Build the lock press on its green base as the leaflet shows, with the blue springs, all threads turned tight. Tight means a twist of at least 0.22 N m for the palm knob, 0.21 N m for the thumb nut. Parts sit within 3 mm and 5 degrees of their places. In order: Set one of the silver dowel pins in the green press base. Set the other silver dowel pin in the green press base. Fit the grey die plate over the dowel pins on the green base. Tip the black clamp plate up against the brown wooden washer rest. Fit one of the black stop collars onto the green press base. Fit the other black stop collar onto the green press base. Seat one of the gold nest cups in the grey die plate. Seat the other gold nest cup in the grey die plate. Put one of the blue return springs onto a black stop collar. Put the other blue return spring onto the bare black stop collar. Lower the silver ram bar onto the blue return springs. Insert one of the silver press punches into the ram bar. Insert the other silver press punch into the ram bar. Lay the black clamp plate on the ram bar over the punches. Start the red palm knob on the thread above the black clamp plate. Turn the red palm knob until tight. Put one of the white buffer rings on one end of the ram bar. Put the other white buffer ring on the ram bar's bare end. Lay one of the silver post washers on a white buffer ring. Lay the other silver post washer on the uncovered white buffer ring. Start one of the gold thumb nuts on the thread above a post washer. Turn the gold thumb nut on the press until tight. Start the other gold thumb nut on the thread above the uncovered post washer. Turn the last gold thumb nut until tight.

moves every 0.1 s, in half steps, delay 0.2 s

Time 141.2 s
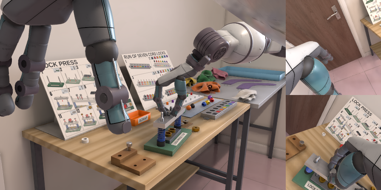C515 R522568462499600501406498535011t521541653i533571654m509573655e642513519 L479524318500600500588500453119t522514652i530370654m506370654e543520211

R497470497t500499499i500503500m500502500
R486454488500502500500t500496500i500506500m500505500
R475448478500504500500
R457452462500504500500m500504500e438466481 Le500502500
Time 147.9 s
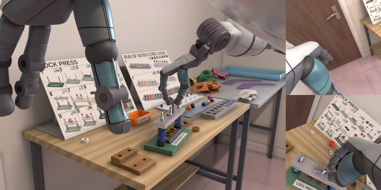C515 R527561471500600501412499547007t522544653i534570655m509573655e648511520 L478524318500600500588500453119t522514652i530370654m506370654e543520211

R500518500
R500518500e500500500
R500518500
R500518500
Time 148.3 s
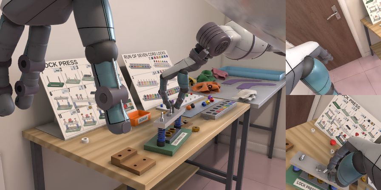C515 R527565471500600501412499547007t522544653i534570655m509573655e648512520 L478524318500600500588500453119t522514652i530370654m506370654e543520211

R500518500
R500510500
hold
hold
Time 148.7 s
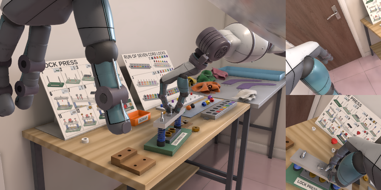C515 R527568471500600501412499547007t522544653i534570655m509573655e648513520 L478524318500600500588500453119t522514652i530370654m506370654e543520211

R500504500t501508498i499496499m499495498
Rt500503499i500499499m500498499
Rt500499500i500501500m500501500
hold
Ri500501500m500501500
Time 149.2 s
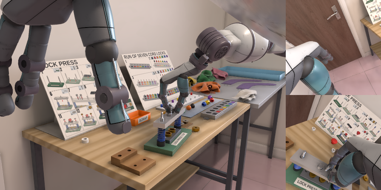C515 R527568471500600501412499547008t522543653i534570655m509573655e648513520 L479523318500600500588500453119t522514652i530370654m506370654e543520211

R500500500t500499500i500502500m500501500
R500486500t500497500i500504500m500504500
R500470504t500499500m500502500
R502454519t500497500i500506501m500504500
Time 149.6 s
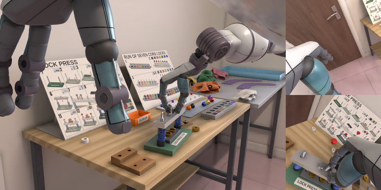C515 R527568471500600501412499547011t521541654i534571654m509574655e648513520 L479524318500600500588500453119t522514652i530370654m506370654e543520211

R505452537500498500500t500494500i500508501m500506500
R505458563t500491500i500510500m500509500e543490503
R508468584500498500500t500490500i500510500m500510500e549492503
R509486598498498501500m500506500
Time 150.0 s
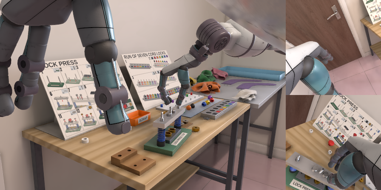C515 R527559476500600502411499546024t521536654i534580655m509581655e653511520 L478524318500600500588500453119t522514652i530370654m506370654e543520211

R509500603498496501500
R509520603
R507532597500498500500e540518502
R508550590500498500500e533520501
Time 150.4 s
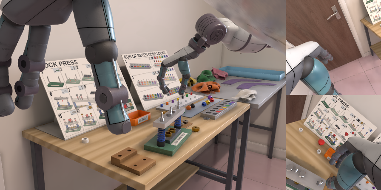C515 R529557493500600501410499545039t521528654i534588655m509588655e661512521 L479523318500600500588500453119t522514652i530370654m506370654e543520211

R508562579e529520501
R508578564501498502500
R503580549501496502500
R503576532
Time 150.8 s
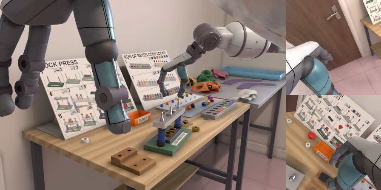C515 R531566512500600500410500543040t521528654i534588655m509589655e668516521 L479524318500600500588500453119t522514652i530370654m506370654e543520211

R503564516
R501548506
R501532502
R500516500
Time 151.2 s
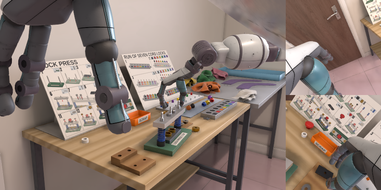C515 R532581520500600500409500541040t521528654i534588655m509589655e670522521 L478524318500600500588500453119t522514652i530370654m506370654e543520211

hold
R500500500
hold
R497500499
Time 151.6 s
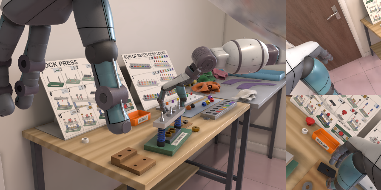C515 R532585520500600501409499541040t521528654i534588655m509589655e670523521 L478524318500600500588500453119t522514652i530370654m506370654e543520211

R488510497e487496501
R480522493e477500501
R482530493e478504501
R489530496t500504500i500496500m500498500e489506500
R497524499t500507500i500493500m500494500
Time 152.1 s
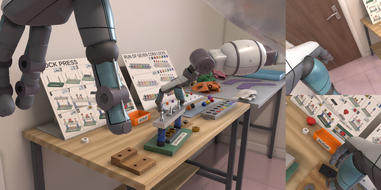C515 R529589519500600501409500542040t521528654i534588655m509589655e667523522 L478524318500600500588500453119t522514652i530370654m506370654e543520211

R502518499t500507500i500493500m500491500
R500506500t500506500i500493500m500494500
Rt500500499i500498499m500494499
Rt501504499i499497499m500499499
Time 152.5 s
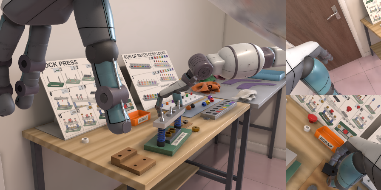C515 R528593519500600501409499541028t521534654i534582655m509582655e666524522 L479523318500600500588500453119t522514652i530370654m506370654e543520211

Rt501508498i499496499m500498499
Rt501511498m500498499
Ri499496499
R498498501i499495499m500496499
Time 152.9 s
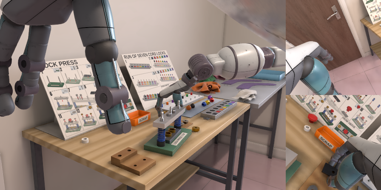C515 R528593519500600501409499541026t521534653i534580655m509581655e666524522 L479524318500600500588500453119t522514652i530370654m506370654e543520211

R498484501
R499466498
R499438492
R498416481e497474499
R496402465e493466499
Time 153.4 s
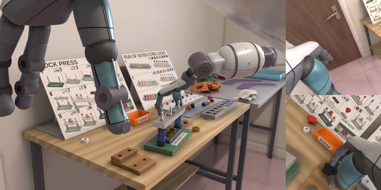C515 R528588519499600501409499542026t521535653i533580655m509581655e667523521 L478524318500600500588500453119t522514652i530370654m506370654e543520211

R495402448500502500500e488464498
R496412430
R494424415499502498500
R493440403499502498500
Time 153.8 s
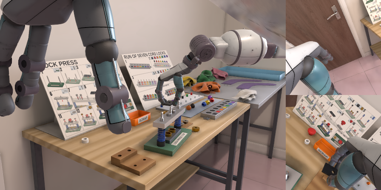C515 R528572512499600501409499542026t521535653i533580655m509581655e666518521 L479524318500600500588500453119t522514652i530370654m506370654e543520211

R490454395e456474495
R490470391499502498500e450474495
R491482388e445474493
R493496397e445484493
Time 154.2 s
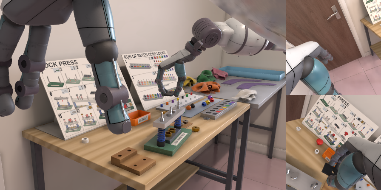C515 R526558493499600501410499543026t521535653i533580655m509581655e659513521 L478524318500600500588500453119t522514652i530370654m506370654e543520211

R494510409500502500500e449490493
R495522437e464498496
R497528462e475506498
R500520485e491506499
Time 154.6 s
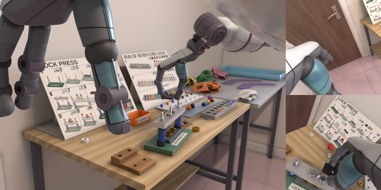C515 R524558470499600501410499545026t521534653i533580655m509581655e646509519 L478524318500600500588500453119t522514652i530370654m506370654e543520211

R500510496497500499500
hold
hold
R500506500
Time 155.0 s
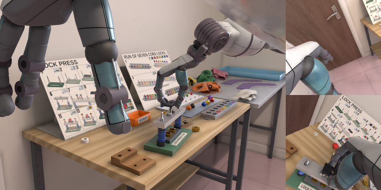C515 R524561467500600500411500545026t521535653i533580655m509581655e644510519 L478524318500600500588500453119t522514652i530370654m506370654e543520211

R500512500501500502500
R500516500
R500516500
R500522500
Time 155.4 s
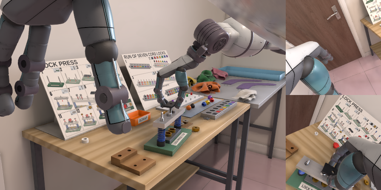C515 R524562467499600500411500545026t521535653i533580655m509581655e645510519 L478524318500600500588500453119t522514652i530370654m506370654e543520211

R500526500
R500518500
R500506500
hold
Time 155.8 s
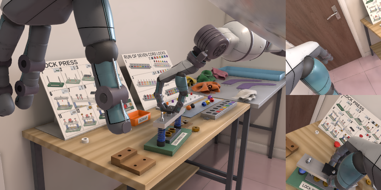C515 R524567467499600500411499545026t521535653i533580655m509581655e645513519 L478524318500600500588500453119t522514652i530370654m506370654e543520211

hold
Rt500504499i500497499m500498499
Rt501500500i500499500m500499500
Rt500499500i500501500m500501500
hold
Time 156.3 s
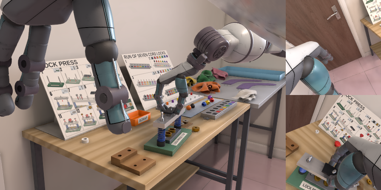C515 R524567467499600500411499545026t521534653i534580655m509581655e645513519 L478524318500600500588500453119t522514652i530370654m506370654e543520211

Rt500499500i500502500m500502500
R500498500
R500484500t500495500i500505500m500505500
R497470503t500499500i500502500m500501500e499482498
R484462509500492500500t500497500i500504500m500503500
R468464518500484500500t500495500i500505500m500505500
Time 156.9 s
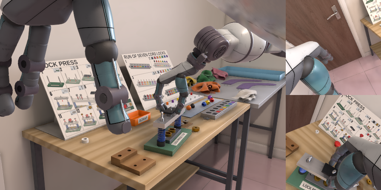C515 R524565467499600500411499545034t521530654i534585655m510585655e645511519 L478524318500600500588500453119t522514652i530370654m506370654e543520211

R448470531500474500500t500492500i500508500m500508500
R431478542500468500500m500507500e480498498
R421488549500464500500i500504499e469498494
R417494551500464500500e462502492
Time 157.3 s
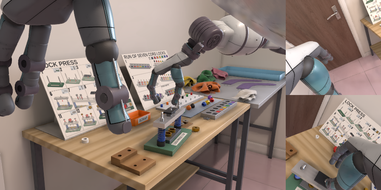C515 R518559470499600500406499535044t521525654i534590655m510590655e643510519 L479523318500600500588500453119t522514652i530370654m506370654e543520211

R415504551499464503500e457512492
R415512551499462503500
R417522551501462502500
R418526548501462502500
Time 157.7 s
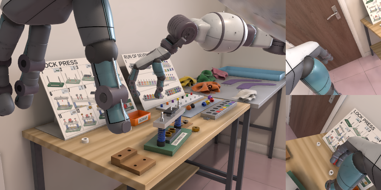C515 R501557480500600500401500510051t521522654i534594654m510594655e635510517 L479523318500600500588500453119t522514652i530370654m506370654e543519211

R422538546500464500500e432528479
R426544545501464502500
R434556539501464502500
R445566534501464502500
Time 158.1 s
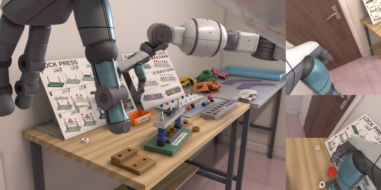C515 R485563491500600500401500483051t521522654i534594654m510594655e622516514 L478524318500600500588500453119t522514652i530370654m506370654e543520211

R461570525501468502500
R476564515501474502500
R488548507503482501500e475524487
R495532504503490501500
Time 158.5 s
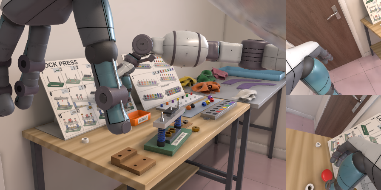C515 R473577498500600499410500457051t521522654i534594654m510594655e606529507 L478524318500600500588500453119t522514652i530370654m506370654e543520211

R500516500
R500508500500500500500
R500500500
hold
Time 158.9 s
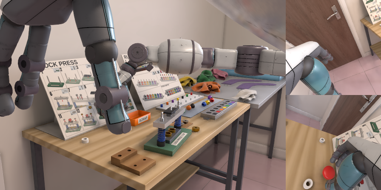C515 R472583499500600500413500451051t521522654i534594654m510594655e605530506 L478524318500600500588500453119t522514652i530370654m506370654e543520211

R499502498
R491510495
R486522493
R487532495
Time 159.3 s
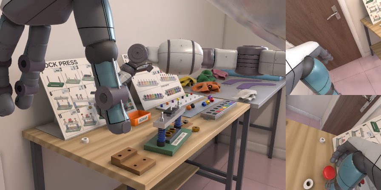C515 R472584499500600500413500451051t521522654i534594654m510594655e604530506 L479523318500600500588500453119t522514652i530370654m506370654e543520211

R493532499t501504499i500499500m499497499
R499526498t501507499i500495500m499494499
R502514499t500510500i500492500m500491500
R502506499t500510500i500490500m500490500
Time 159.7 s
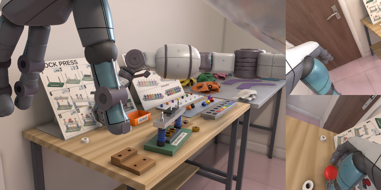C515 R470590498500600500413500452048t521524653i534594654m509592654e602533505 L478524318500600500588500453119t522514652i530370654m506370654e543520211

Rt500508500i500490500m500495500
Rt500501499i499500500m500499499
Rt501509498i499499499m500497498
Rt502516496i499496498m500493497
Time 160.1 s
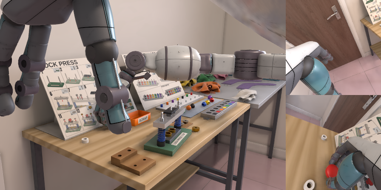C515 R470591498500600500413500452036t521529654i534586655m509586655e602534505 L479523318500600500588500453119t522514652i530370654m506370654e543520211

Ri499494498
R500498500t501517496i499491498m499490497
R500488500t501516496
R502472499500496500500e503480501
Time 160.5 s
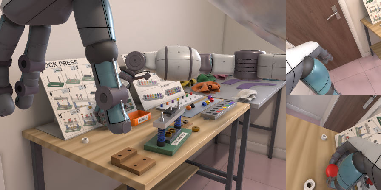C515 R470591498500600500413500452034t522531653i533586654m509586654e602534505 L479524318500600500588500453119t522514652i530370654m506370654e543520211

R512452493500490500500
R526438485500482500500
R545432474500476500500
R561430470500472500500
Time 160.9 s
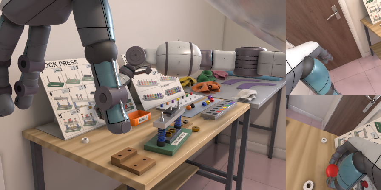C515 R471584497500600500415500447034t522531653i533586654m508585654e603531505 L478524318500600500588500453119t522514652i530370654m506370654e543520211

R573436462499470498500e543476523
R580442457499470498500e550478524
R583448454499470498500e549482523
R585454455497470499500e551488522
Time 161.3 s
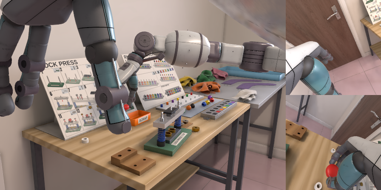C515 R486569489499600501429500430034t522531653i533586654m508585654e613526511 L478524318500600500588500453119t522514652i530370654m506370654e543520211

R585458455497470497500e545490518
R587464454498470496500e546492517
R588466452499470498500e548492516
R588470452499470498500e543494514
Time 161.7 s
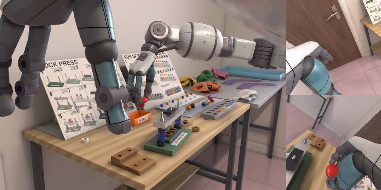C515 R501561480499600501443500418034t522531653i533586654m508585654e621524514 L479523318500600500588500453119t522514652i530370654m506370654e543520211

R581474456498472496500e540496511
R570482461498476496500e534500509
R553496471497484497500e525502507
R533506481499490498500
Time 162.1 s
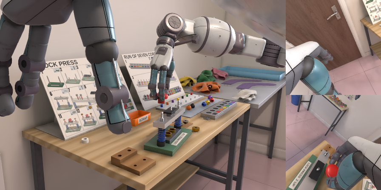C515 R520555470499600501462501407034t522531653i533586654m508585654e632523518 L479523318500600500588500453119t522514652i530370654m506370654e543520211

R516508491499496498500
hold
hold
hold
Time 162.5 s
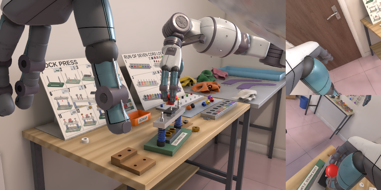C515 R524556467499600501466500406034t522531653i533586654m508585654e635523518 L478524318500600500588500453119t522514652i530370654m506370654e543520211

R501504502
R501510502500498500500
R501514502
R500514500
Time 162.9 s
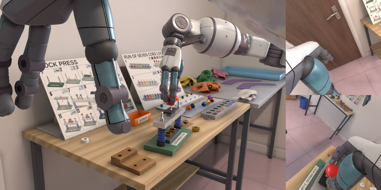C515 R524557467499600501466500406034t522531653i533586654m508585654e635523518 L478524318500600500588500453119t522514652i530370654m506370654e543520211

R500512500
R500512500
R500508500
Rt500516496i499492499
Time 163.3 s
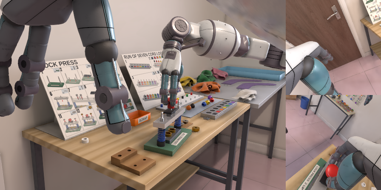C515 R524560467499600501467500406034t522531653i533586654m508585654e635525518 L478524318500600500588500453119t522514652i530370654m506370654e543520211

hold
hold
R500504500500540500500
R502504499500578500500e566484513
R502502499500594500500t500517496m500492498
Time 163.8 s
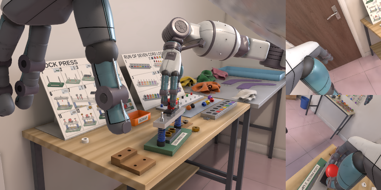C515 R524560467499600501465500406034t521531653i533586655m508585654e635525518 L478524318500600500588500453119t522514652i530370654m506370654e543520211

R502502499499590503500
R499504498499586503500e555478507
R499502498501582502500
R499502498501582502500
